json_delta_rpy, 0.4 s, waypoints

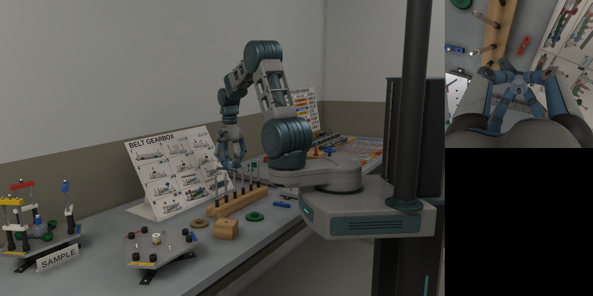R 377 -317 138, 0 0 -100, 40 -92 0, 30, tips 0 -25 156, 25 0 157, 0 24 157, -24 0 157. Base. Camera 401 1010 492, 1 -98 -22, -100 0 -4

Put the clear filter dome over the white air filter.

{"arm": {"position": {"x": 92.7, "y": 119.1, "z": -3.2}, "rotation": {"roll": 0.2, "pitch": 0.1, "yaw": 9.4}, "grip": 0.10, "thumb": {"thumb_x": 0.0, "thumb_y": 11.3, "thumb_z": -5.1}, "index": {"index_x": -18.4, "index_y": 0.0, "index_z": -8.5}, "middle": {"middle_x": 0.0, "middle_y": -16.9, "middle_z": -8.2}, "ring": {"ring_x": 18.5, "ring_y": 0.0, "ring_z": -8.8}}}
